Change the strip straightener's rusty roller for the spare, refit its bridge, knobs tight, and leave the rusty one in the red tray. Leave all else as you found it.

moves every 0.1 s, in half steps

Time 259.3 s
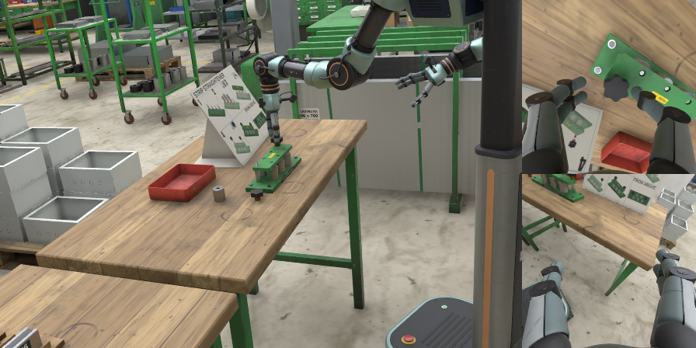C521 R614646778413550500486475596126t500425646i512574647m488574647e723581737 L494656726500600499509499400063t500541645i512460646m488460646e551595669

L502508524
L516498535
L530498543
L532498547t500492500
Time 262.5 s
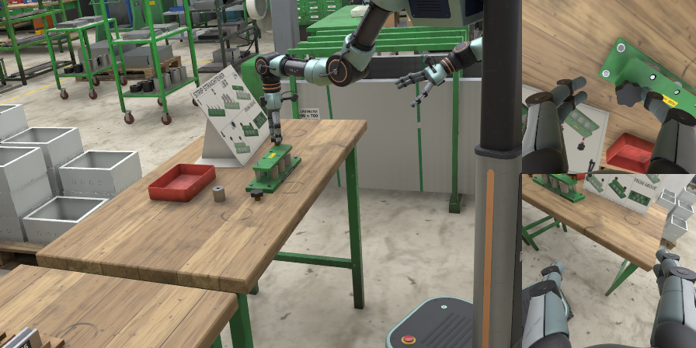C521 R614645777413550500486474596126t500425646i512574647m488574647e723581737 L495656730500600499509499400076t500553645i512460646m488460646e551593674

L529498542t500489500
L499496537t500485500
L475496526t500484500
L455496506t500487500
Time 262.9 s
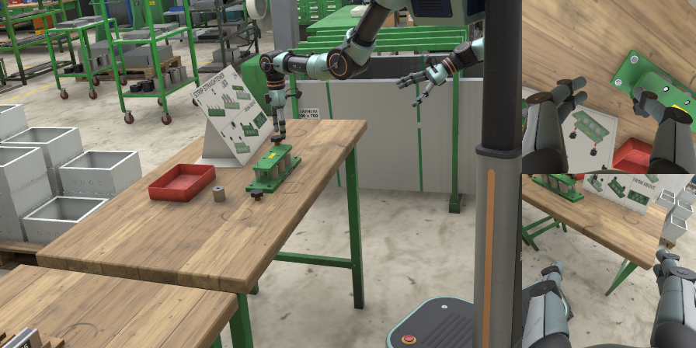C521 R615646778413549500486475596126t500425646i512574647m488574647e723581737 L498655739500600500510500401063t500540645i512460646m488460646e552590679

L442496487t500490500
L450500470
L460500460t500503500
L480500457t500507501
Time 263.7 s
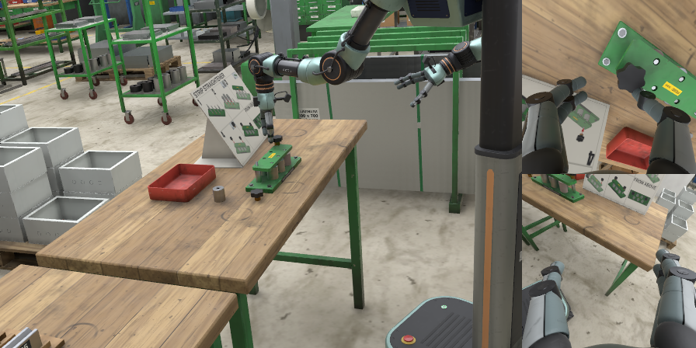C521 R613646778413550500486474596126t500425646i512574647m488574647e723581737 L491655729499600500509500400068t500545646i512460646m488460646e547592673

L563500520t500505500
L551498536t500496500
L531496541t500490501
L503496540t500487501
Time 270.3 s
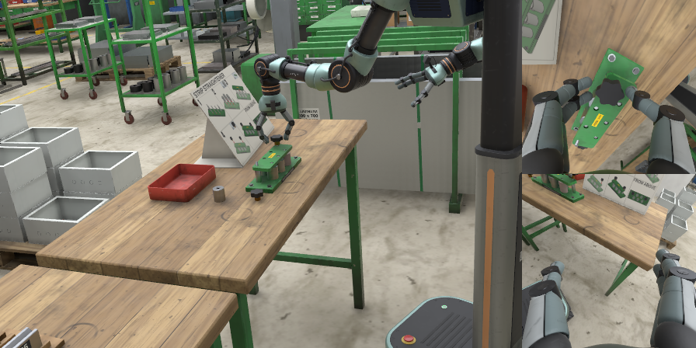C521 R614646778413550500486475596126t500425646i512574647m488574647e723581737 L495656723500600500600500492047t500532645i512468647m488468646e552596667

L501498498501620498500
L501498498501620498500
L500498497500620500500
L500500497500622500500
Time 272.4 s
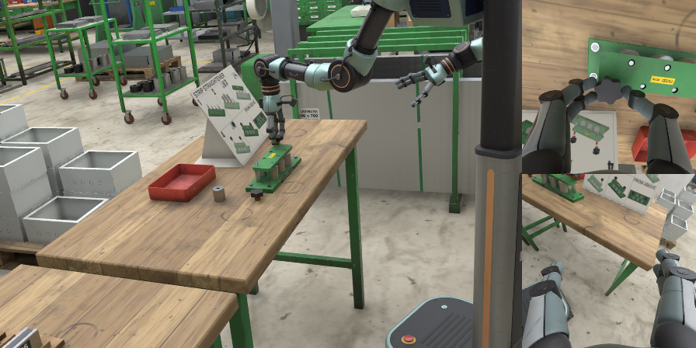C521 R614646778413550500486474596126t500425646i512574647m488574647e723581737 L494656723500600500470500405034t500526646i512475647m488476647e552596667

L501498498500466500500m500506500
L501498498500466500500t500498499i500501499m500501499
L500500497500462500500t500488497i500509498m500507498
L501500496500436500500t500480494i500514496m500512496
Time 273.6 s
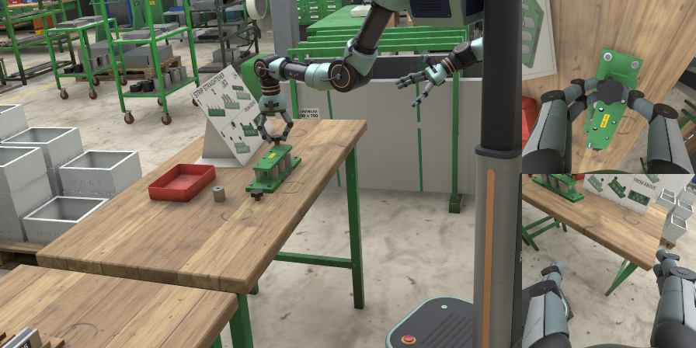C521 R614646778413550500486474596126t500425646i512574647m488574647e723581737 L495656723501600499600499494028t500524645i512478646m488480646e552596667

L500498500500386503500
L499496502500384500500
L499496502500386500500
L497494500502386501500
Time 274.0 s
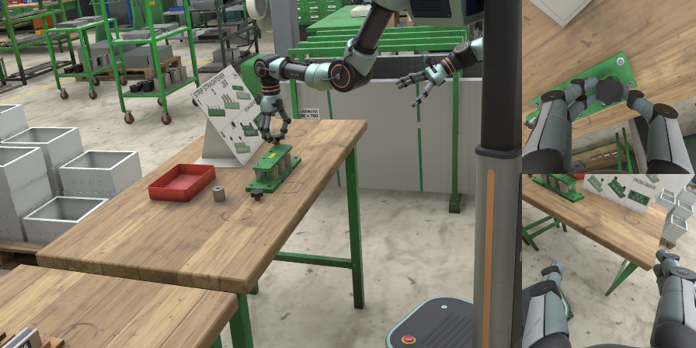C521 R614646778413550500486474596126t500425646i512574647m488574647e723581737 L495656723501600499572500569028t500524645i512478647m488479646e552596667

L497492500500388503500
L497492500499386502500
L497492500499384502500
L498492499502384501500
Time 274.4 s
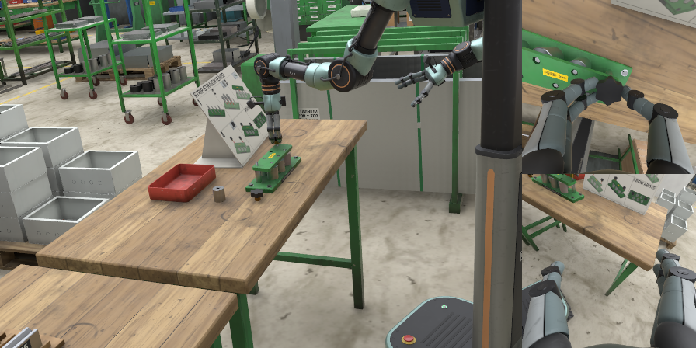C521 R614646778413550500486474596126t500425646i512574647m488574647e723581737 L495655723500600499501501600028t500524645i512477647m488479646e552596668

L498494499502392501500
L498494499502434501500
L498496499499472502500
hold
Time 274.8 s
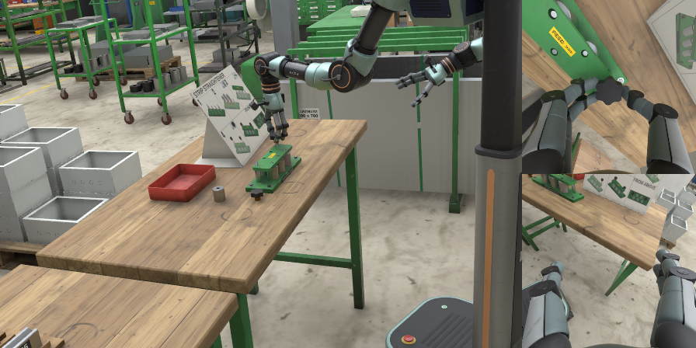C521 R614646778413550500486474596126t500425646i512574647m488574647e723581737 L495654723500600500451500587028t500524645i512477647m488479646e552596667

L500498497500500500500t500481493i500517494m500515495
Lt500482494i500516495m500513496
hold
L501496498
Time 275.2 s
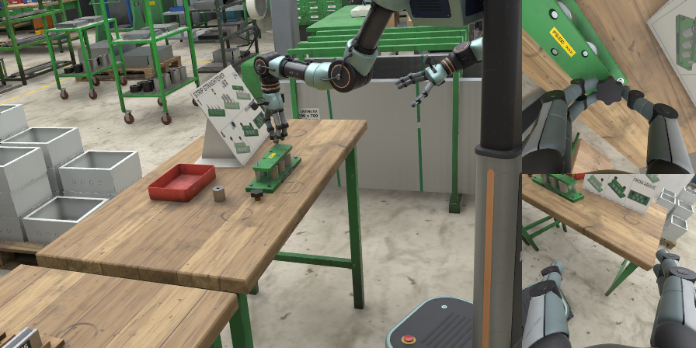C521 R614646778413550500486475596126t500425646i512574647m488574647e723581737 L495654723500600500451500587029t500524645i512477647m488479646e552596667

L502482497
L506466492500506500500
L526468462500526500500
L551482429500548500500
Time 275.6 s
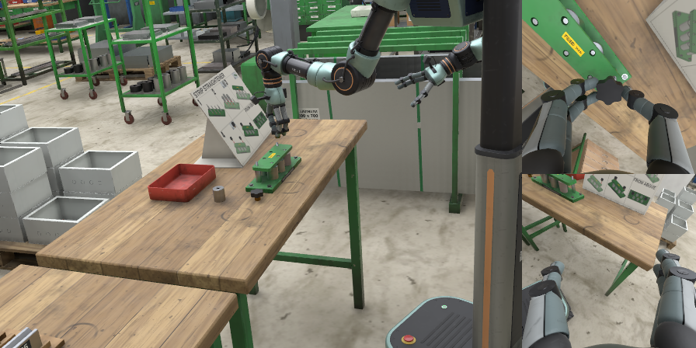C521 R614646778413550500486475596126t500425646i512574647m488574647e723581737 L498649719500600500462500592029t500524645i512477647m488479646e554598665

L573498400500564500500t500481493i500517494m500515495
L579512395500574500500t500478491i500519493m500516494
L569546409500582497500t500476490i500521492m500518493
L553578430498586499500t500475490m500519493
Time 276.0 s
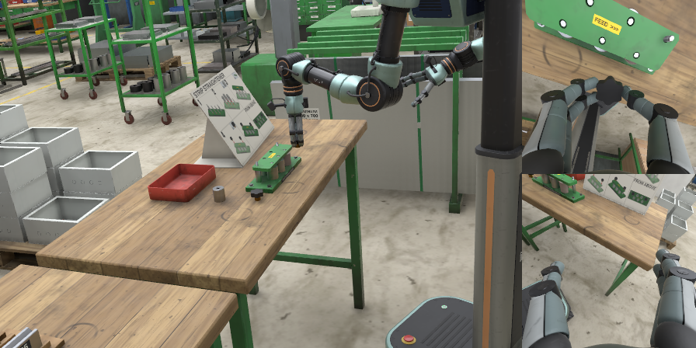C521 R615646777413549500486474596126t500425646i512574647m488574647e723581737 L513655699500600500515500599028t500524645i512478647m488479646e567606646

L530600460498574499500
L511602486500556500500i500522492
L501578498501532498500
L501550498
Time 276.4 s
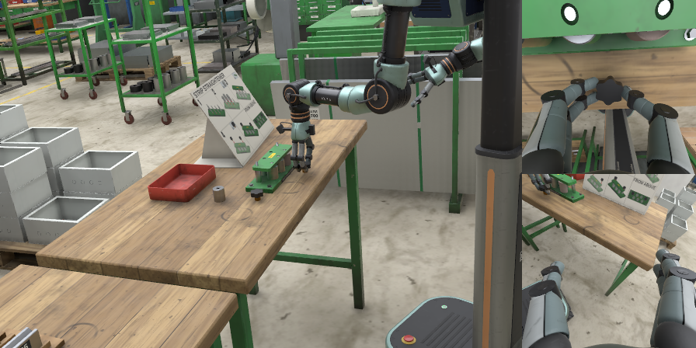C521 R614646778413550500486475596126t500425646i512574647m488574647e723581737 L515673697501600500548500588028t500524645i512478647m488479646e572607641

L500520497
Lt500477491i500520493m500517494
Lt500481493i500517494m500514495
L501500498t500482494i500516495m500513496
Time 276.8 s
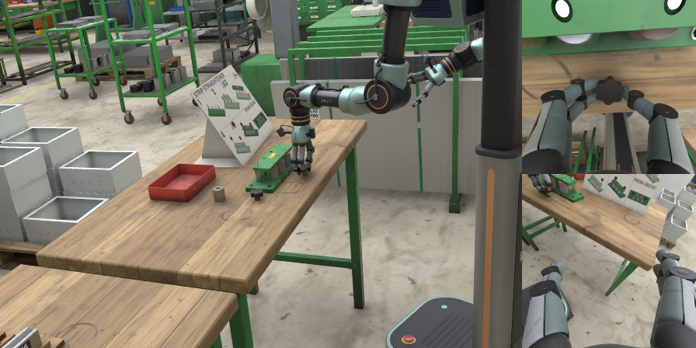C521 R614646778413550500486474596126t500425646i512574647m488574647e723581737 L515675696500600500547500588029t500524645i512478646m488479646e572607641

R500498500t500504500i500496500m500496500 Lt500486496i500512496m500510497
R506496505505496496500t500512500i500488500m500488500 Lt500495499i500504499m500504499
R515496514510490493500 L501500498500498500500t500501500i500499500m500499500
R527496528520482487500t500510499i500490499m500490499 Lt500502500i500498500m500498500
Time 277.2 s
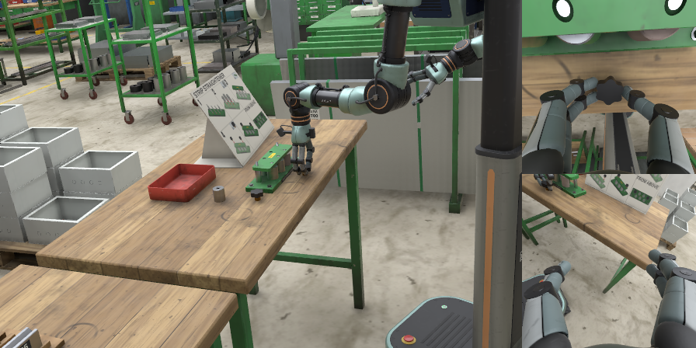C521 R616645779414552499482472594111t500435646i512563647m488563647e724579740 L515675696500600500547500588031t500526646i512477647m488479647e572607641

R538496539529474482500t500507499i500490499m500490499 L501500498500496500500t500503500i500497500m500497500
R550498550538466476500t500506500i500489500m500489500 L500498500t500503500i500496500m500496500
R559502557543460472500t500506500i500488500m500488500 L498494499t500512500i500488500m500487500
R565506559546458472500t500506500i500487500m500487500 L500482497t500518500i500482500m500480500
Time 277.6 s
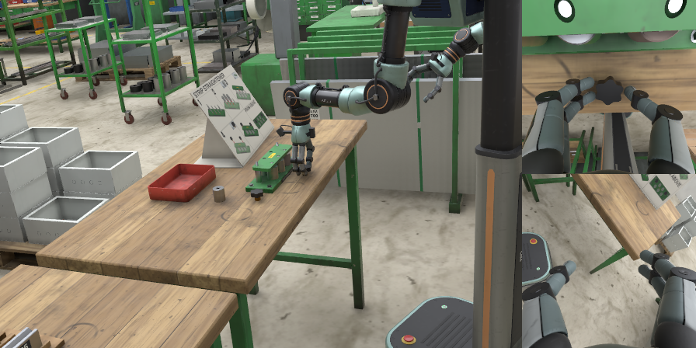C521 R627646791426567495452453574088t500444646i512549647m488549647e727567756 L515674696500600500545500589047t500534646i512469647m488470647e572607641

R563508555543458472500t500507500i500488500m500488500 L500464497500504500500t500514500
R563508555542458474500t500508500i500488500m500488500 L500434497500516500500
R562508557542458474500t500509500i500488500m500488500 L497410498500534500500
R565506559542456474500t500509500i500494500m500494500 L486406499502566501500
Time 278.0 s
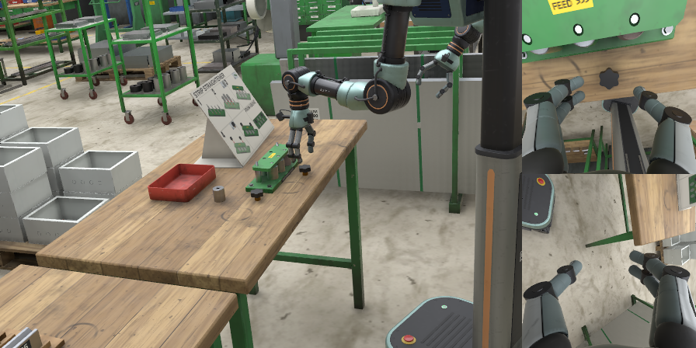C521 R641649804441581498425446539064t500453645i512535647m488535647e727554768 L515660697500600500560500580071t500544646i512457647m488457647e572607640

R565506559539456474500t500509500i500495500m500495500 L470420503502592501500
R564504558538456476500t500509500i500496500m500496500 L450450507499604502500
R563502560536454475500t500508500i500499500m500499500 L429472511499608502500
R561500559534452475500t500507499i500493499m500493499 L420490513500608503500
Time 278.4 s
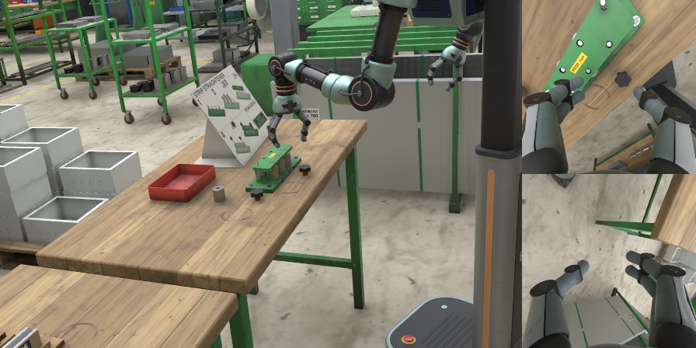C521 R653650815454589503411454503052t500462646i512532647m488532647e724544776 L506651698499600500596501527071t500544646i512457647m488456647e562605642

R562498557531452476500t500503500i500499500m500499500 L420500513499602504500
R565496557531452476500t500506499i500496499m500496499 L436528509499584504500
R567492558529452474500t500516497i500489498m500489498 L454556505500562503500
R567490558528450473500t500503500i500499500m500499500e474460531 L477564500500536503500
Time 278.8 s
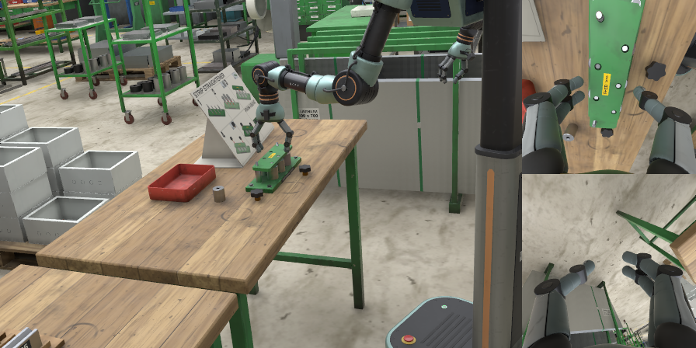C521 R668650830470595510412476459032t500474644i512524645m488524645e720536782 L491658701497600501594503465071t500544646i512456647m488456647e552602646

R565490557526450472500t500497501i500504501m500504501e485480516 L493548500
R563488555524450471500t500493502e495494506 L501526498
R563484555522450471500 L502508497
R563480555522450471500
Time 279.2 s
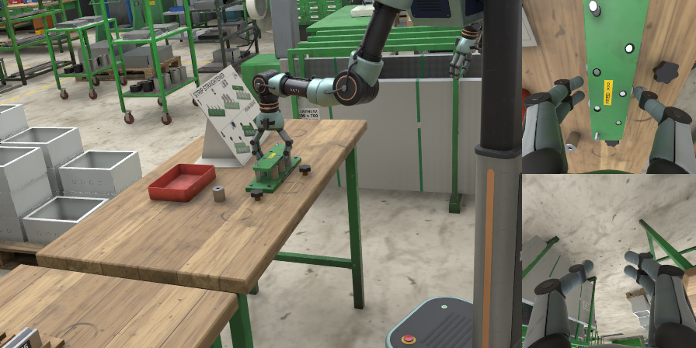C521 R679648841482597516428498431044t500469645i512530647m488530647e719534784 L491663701496600501593504462071t500544646i512456647m488456647e553602647

R566478555520448470500e499498502
R567474553517448468500e495492506
R565470554514448468500e500500500 L500500497
R564470551512448467500e506514492
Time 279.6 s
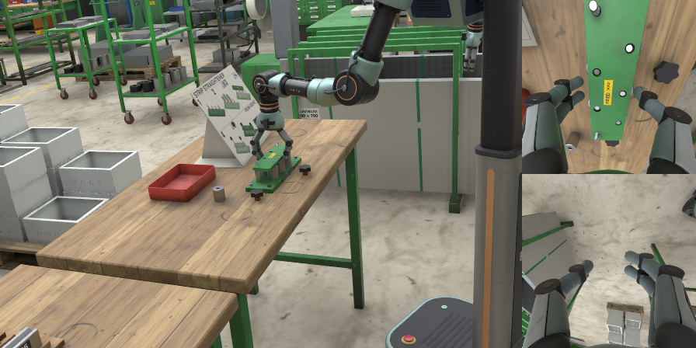C521 R694643855497597525465522409044t500469646i512530647m488530647e718534784 L491664701496600501593504463071t500545646i512456647m488456647e553602647

R563470550512450467500e511526486
R556472542510456470500
R546474532506464475500
R533478522504472481500
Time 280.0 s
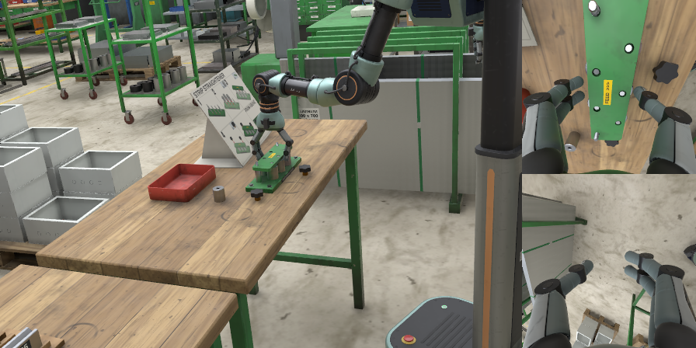C521 R706638864507595531499531405044t500469646i512530647m488530647e720538782 L491663701496600501593504463071t500545646i512456647m488456647e553602647

R522484514504482485500
R511490506502490491500
hold
R501496496
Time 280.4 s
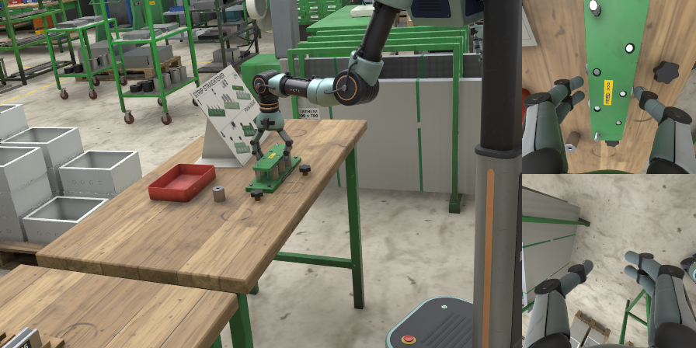C521 R708637866510594532507532405044t500469646i512530647m488530647e720539782 L491663701496600501593504463071t500545646i512456647m488456647e553602647

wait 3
Lt500495500i500505500m500505500
hold
Li500505500m500505500
Lt500501500i500505500m500505500
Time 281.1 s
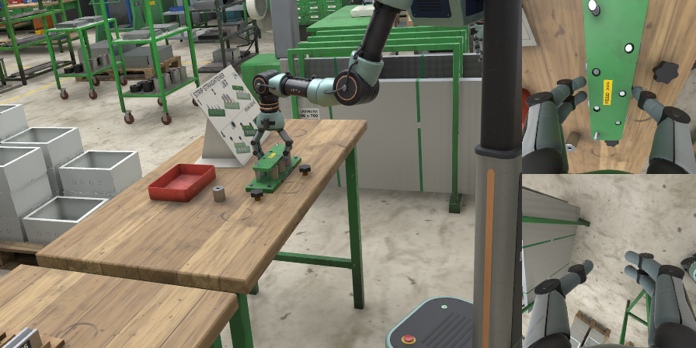C521 R708637866510594532507532405044t500469646i512530647m488530647e720539782 L491663701496600501593504463065t500542646i512460647m488460647e553602647

Li500505500m500505500
Li500505500m500505500
Li500505500m500505500
Li500505500m500505500
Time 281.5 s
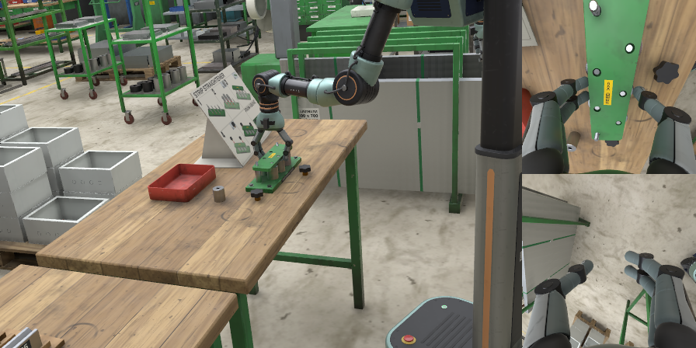C521 R708637866510594532507532405044t500469646i512530647m488530647e720539782 L491663701496600501593504463061t500544646i512466647m488466647e552602647

Li500501500m500501500
Lt500492499i500505499m500505499
Lt500481497i500512497m500512497
Lt500472494i500520495m500520495
Lt500473493i500522494m500522494
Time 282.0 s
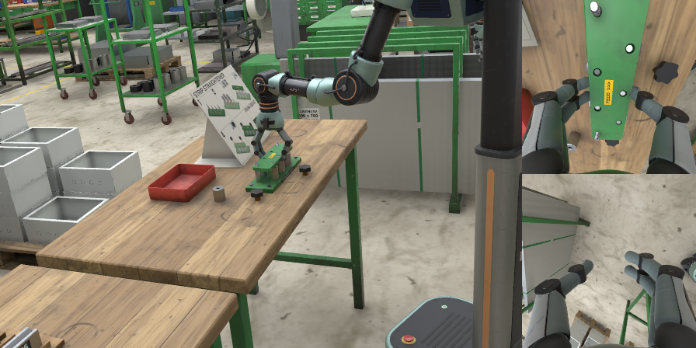C521 R708637866510594532506532405044t500469646i512530647m488530647e720539782 L491663701497600501593504463052t500537645i512468646m488467646e552602647

Lt500473493i500525494m500525494
Li500525493
Lt500473493
L500496497501500498500m500525493
L500488497499500494500
L500480497498500493500
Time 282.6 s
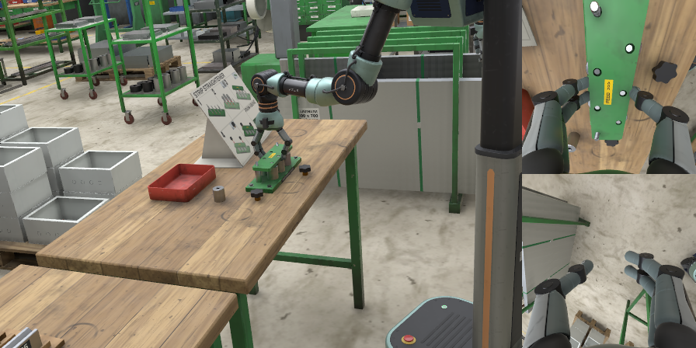C521 R708637866510594532506532405044t500469646i512530647m488530647e720539782 L491663701498600501593502463052t500537645i512468647m488468647e551601648

L500474497
L500468497
L502466497
L506462495
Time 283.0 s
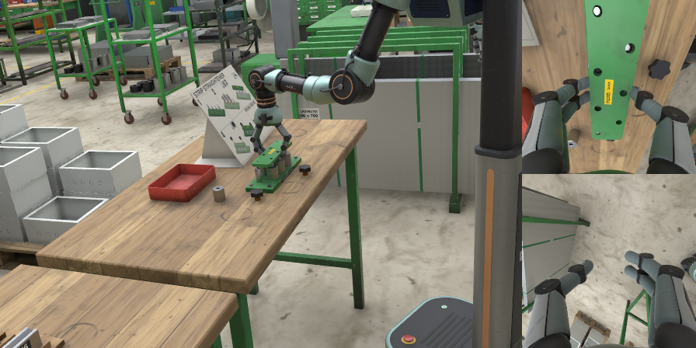C521 R707637866510594532507532405044t500469646i512530647m488530647e720539782 L491659701500600500593500463052t500537645i512468647m488468647e550601648

L516454492
L532456484
L554462475
L560476473
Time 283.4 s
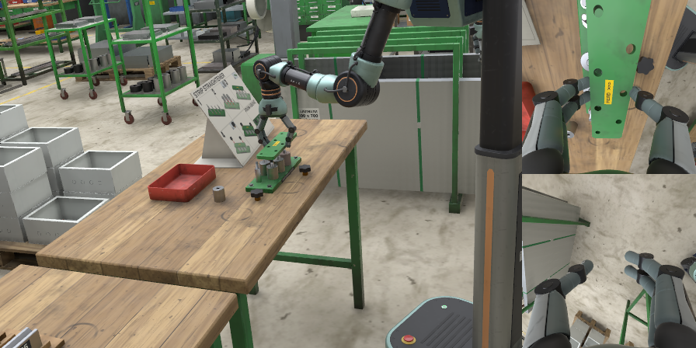C521 R707637866510594532507532405044t500469646i512530647m488530647e720539782 L497652698500600500593500463052t500537645i512468647m488468647e554603643

L556484475
L539490482
hold
hold
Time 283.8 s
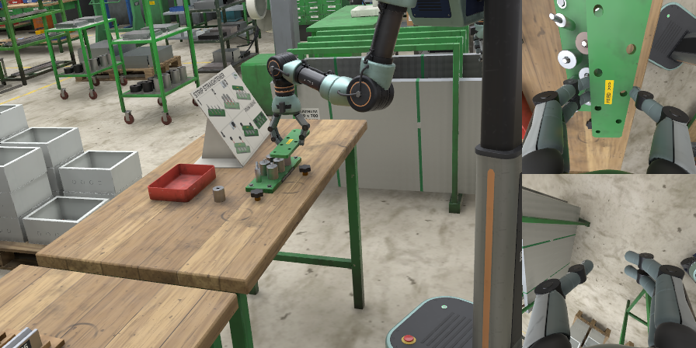C521 R708637865510594532506532405044t500469646i512530647m488530647e720539782 L505651695500600500593500463052t500537645i512469647m488468647e560605639

hold
L501494498
hold
hold
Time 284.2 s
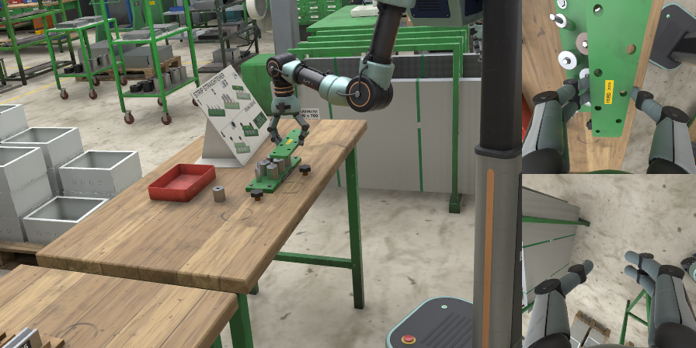C521 R707637866510594532507532405044t500469646i512530647m488530647e720539782 L505651695500600500593500463052t500537645i512469647m488468647e560605639

L504494495
hold
hold
hold
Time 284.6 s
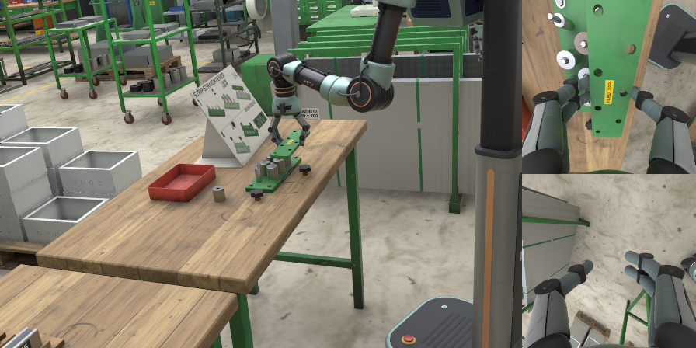C521 R707637866510594532507532405044t500469646i512530647m488530647e720539782 L505651695500600500593500463052t500537645i512469647m488468647e561605639

B500502501
L501492498 B501507504
B502514509
B502523514
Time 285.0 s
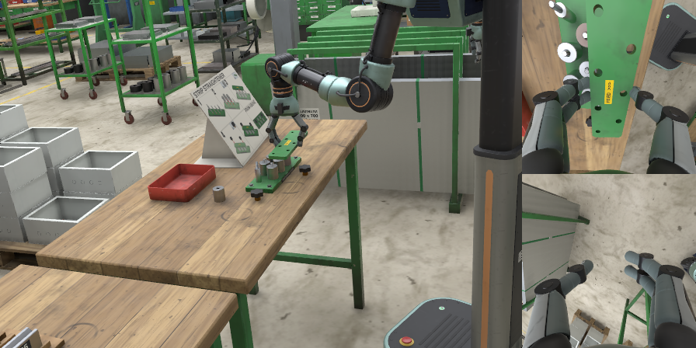C521 R702638865509594532508532405044t500469646i512530647m488530647e717539781 L503651691500600500593500464052t500537645i512469647m488468647e559605636

B503531518
B503539523
B504546527
B504551531
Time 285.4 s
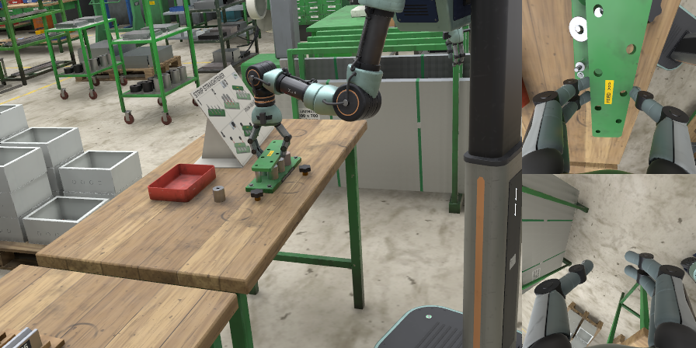C521 R675637857508594533515532406044t500469646i512530647m488530647e698539776 L488651670500600500596500471052t500537645i512469647m488468647e549605621

B505556534
B505561537
B505567540
B505571543
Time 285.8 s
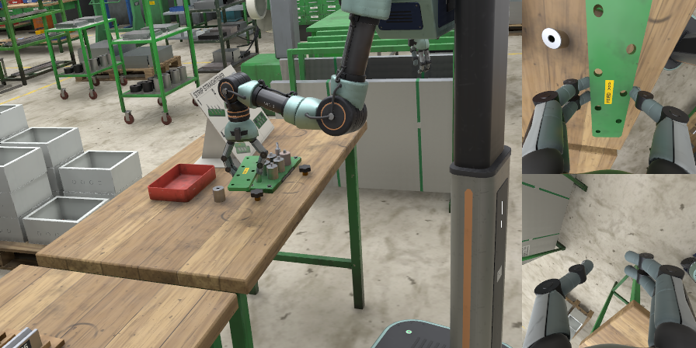C521 R635638844504594533525532408044t500469646i512530647m488530647e668539765 L470651637500600500598500482052t500537645i512469647m488468647e537605596

B505573544
B505573544
B505576546
B505575546
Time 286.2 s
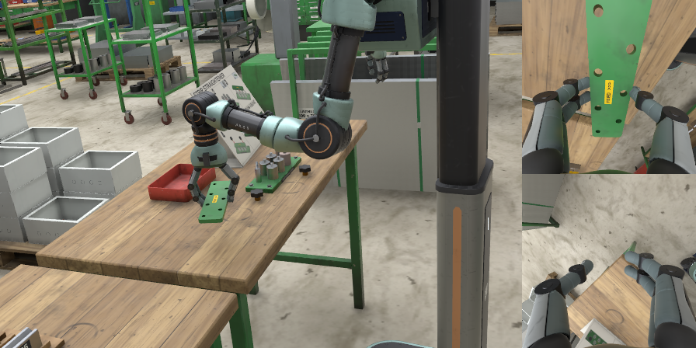C521 R589637820500594534537532413044t500469646i512530647m488530647e633539747 L452651594500600500600500494052t500537645i512469647m488468647e524605563

B505573545
B505572544
B505569542
B505566540
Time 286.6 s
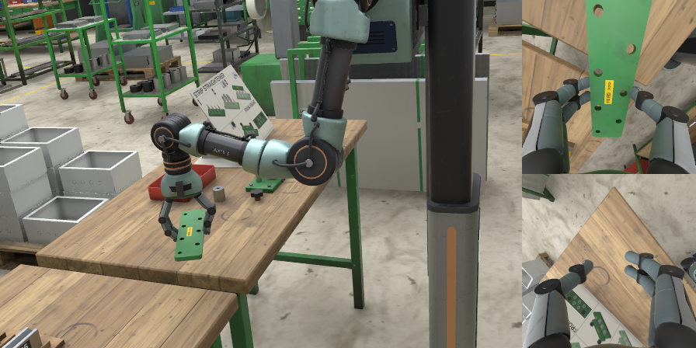C521 R549637793495594534547532418044t500469646i512530647m488530647e601539726 L442651552500600500600500507052t500537645i512469647m488468647e517605529

B505563538
B505557534
B504552531
B504545527
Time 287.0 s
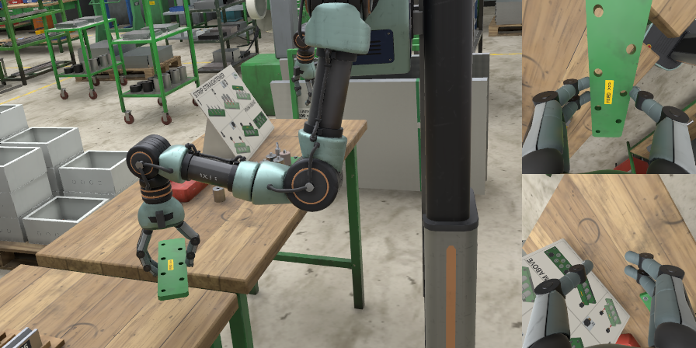C521 R520637768492594533555532423044t500469646i512530647m488530647e577539706 L437651518500600500599500517052t500537645i512469647m488468647e514605501

B503537523
B503531519
B502523514
B502516509
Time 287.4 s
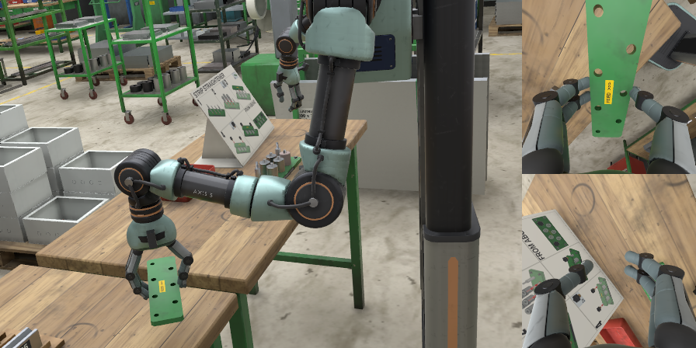C521 R506637754490594533559532426044t500469646i512530647m488530647e565539694 L436651500500600500598500522052t500537645i512469647m488468647e513605486

L503492503 B501507504
hold
hold
hold
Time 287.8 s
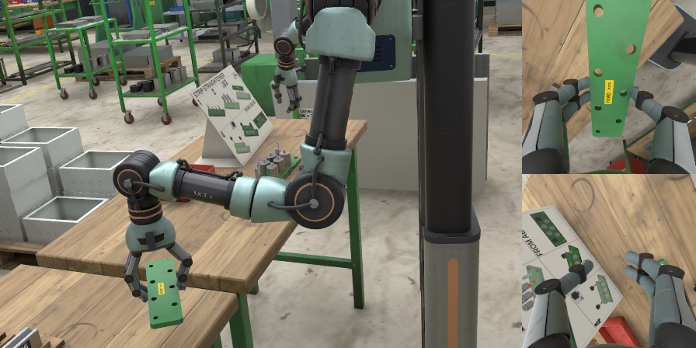C521 R505637754490594533559532426044t500469646i512530647m488530647e563539692 L436651499500600500598500522052t500537645i512469647m488468647e513605484

hold
hold
hold
hold
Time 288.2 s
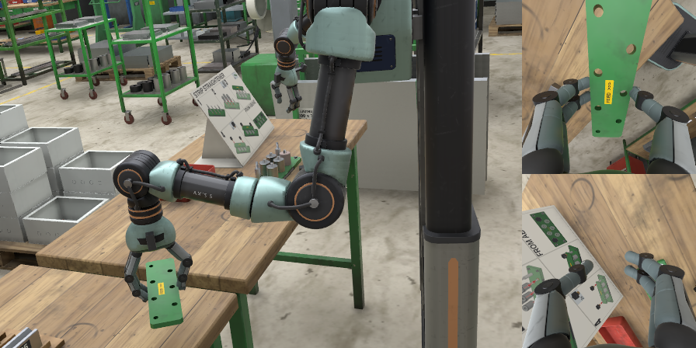C521 R505637754490594533559532426044t500469646i512530647m488530647e563539692 L436651499500600500598500522052t500537645i512469647m488468647e513605484

hold
hold
hold
R504498494496516506500
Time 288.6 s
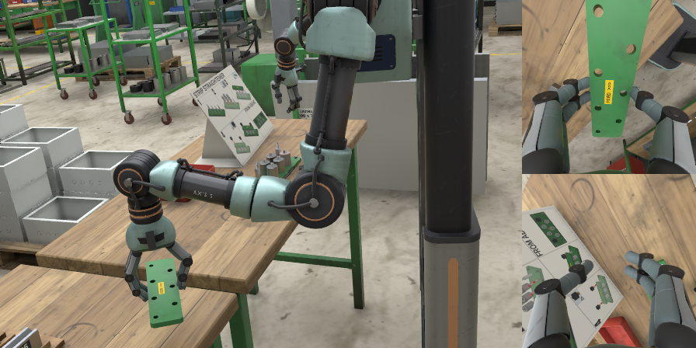C521 R505637754490594532558532425044t500469646i512530647m488530647e563539692 L436651499500600500598500522052t500537645i512469647m488468647e513605484

R507500489492536513500
R509504482488562521500
R510508480483580525500
R509508478480594528500
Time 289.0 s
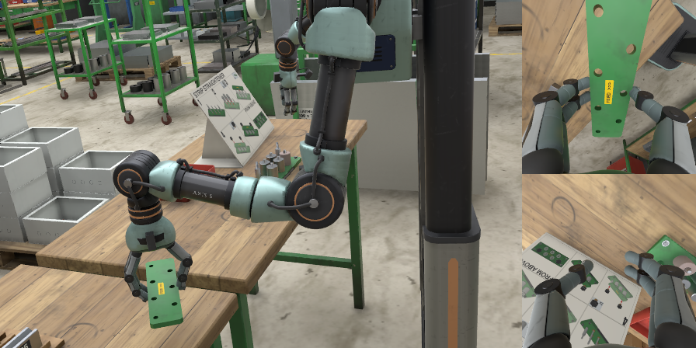C521 R506639751490596527513528405044t500469646i512530647m488530647e564539692 L435651499500600500598500522052t500537645i512469647m488468647e513605484

R509508478478598528500
R509506476477600527500
R506506475477600525500
R504504473477602520500
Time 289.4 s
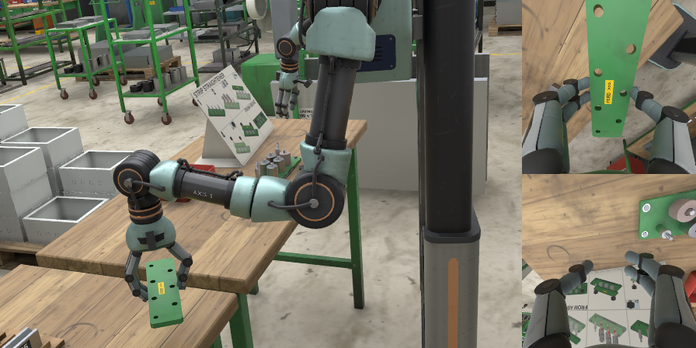C521 R507641746489598519442509419044t500469646i512530647m488530647e564539692 L436651499500600500598500522052t500537645i512469647m488468647e513605484

R501504472477602518500
R502502474479600518500
R499500473478602516500
R497500473477602512500
